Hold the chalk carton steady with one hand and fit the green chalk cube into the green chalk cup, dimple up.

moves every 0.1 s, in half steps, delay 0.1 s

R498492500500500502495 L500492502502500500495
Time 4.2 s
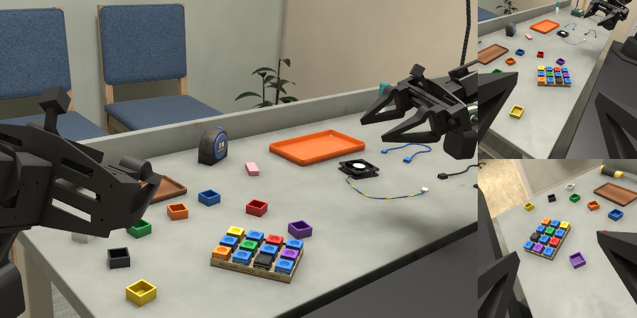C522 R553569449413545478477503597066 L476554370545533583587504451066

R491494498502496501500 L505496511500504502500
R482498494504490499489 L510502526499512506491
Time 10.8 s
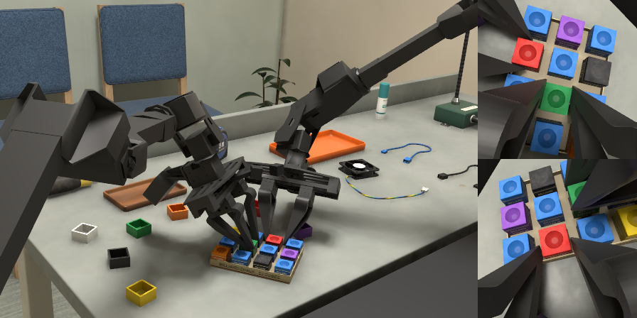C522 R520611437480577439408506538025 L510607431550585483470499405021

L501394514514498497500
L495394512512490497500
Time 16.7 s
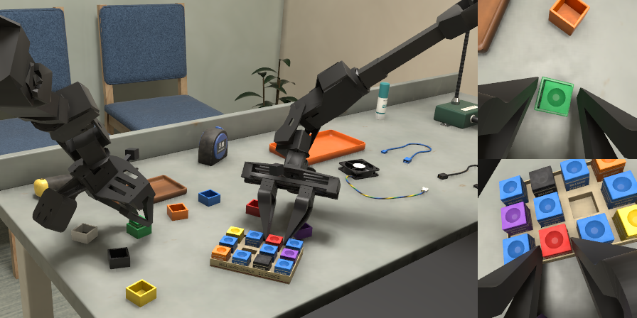C522 R520611437480577439408506538025 L468608447537585537574497433034

R483418506503500514500 L501400514514500499500
R484402512 L495396503510500500500
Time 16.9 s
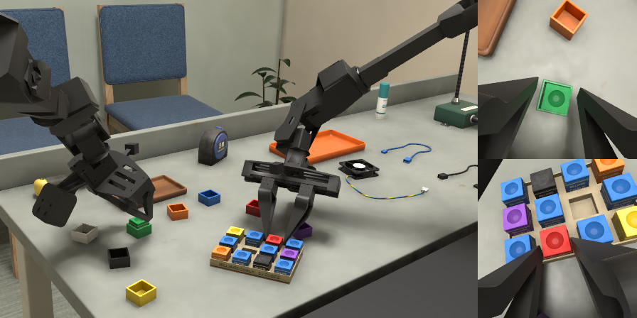C522 R520609437480577439408506538025 L468605447536585538574498433034

R489392523 L484388492
R498380544 L466374477510500500500
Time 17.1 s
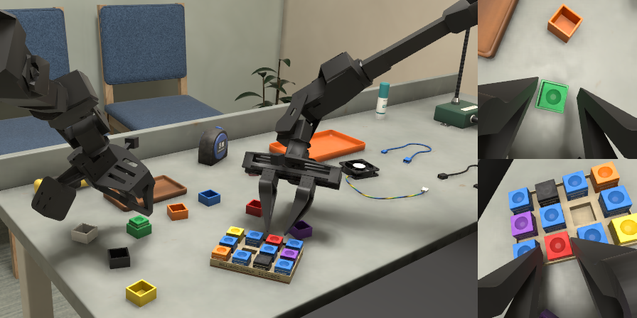C522 R520605437480577439408506538025 L468603447537585537574497433034

R508374560 L453366466
R511382563505502511500 L452376462
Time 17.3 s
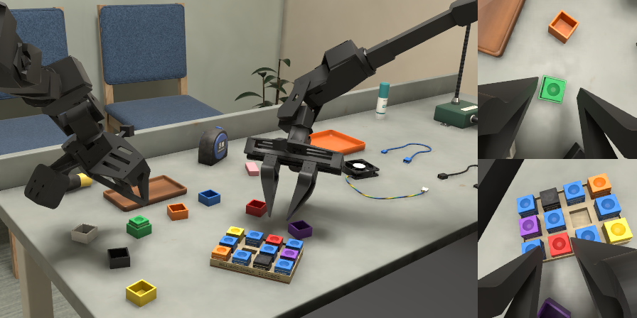C522 R521600440480576439408506538025 L466597445537585537574497433034

R509400555 L459392467
R503424538 L474416477
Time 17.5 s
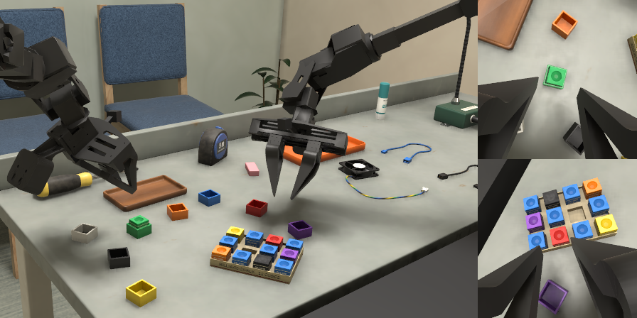C522 R522594445479577439408505538025 L462591442537585537574497433034

hold
hold
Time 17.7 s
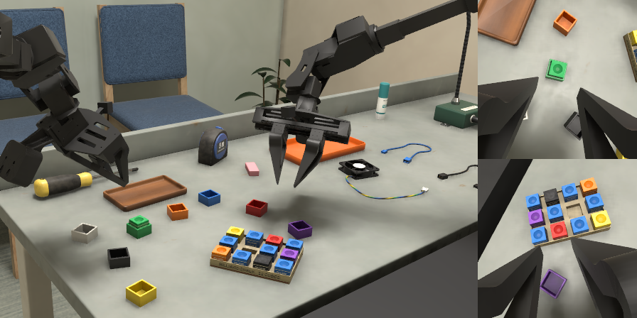C522 R523591447479577439408505538025 L460588440537585538574497433034

hold
hold
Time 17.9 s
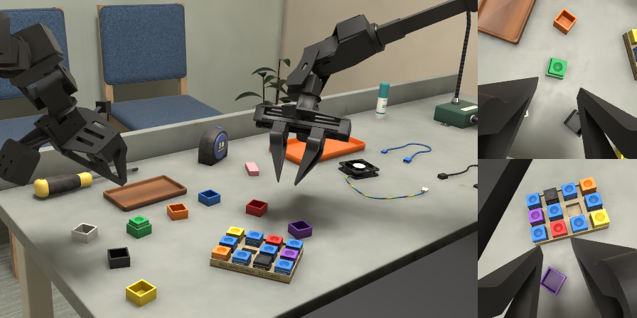C522 R523591448479577439408505538025 L460588439537585537574497433034

hold
hold
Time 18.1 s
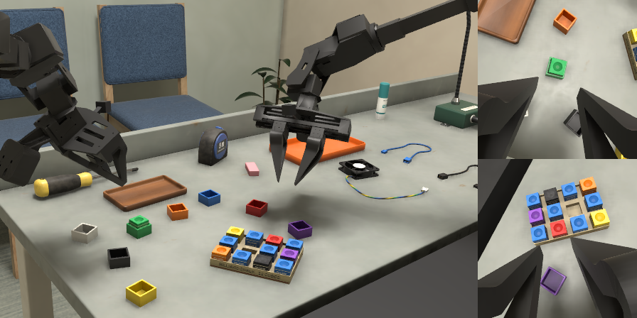C522 R523591448479577439408505538025 L460588439537585537574497433034

hold
hold
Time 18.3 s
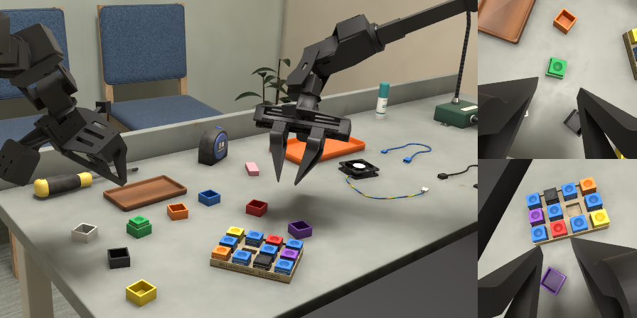C522 R523591448479577439408505538025 L460588439537585537574497433034

hold
hold
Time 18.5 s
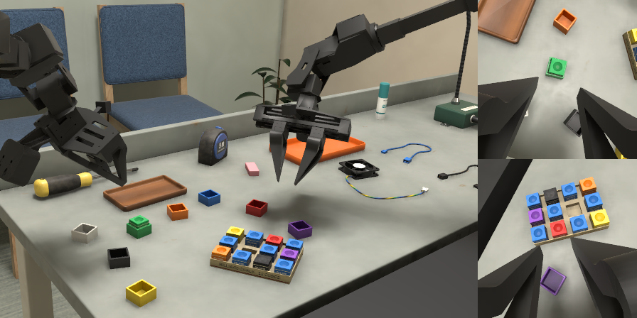C522 R523591448479577439408505538025 L460588439537585537574497433034

hold
hold
hold
hold
hold
hold
hold
hold
hold
hold
hold
hold
hold
hold
hold
hold
hold
hold
hold
hold
hold
hold
hold
hold
hold
hold
hold
hold
hold
hold
hold
hold
hold
hold
R493460504
hold
hold
hold
hold
R493460504
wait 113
done
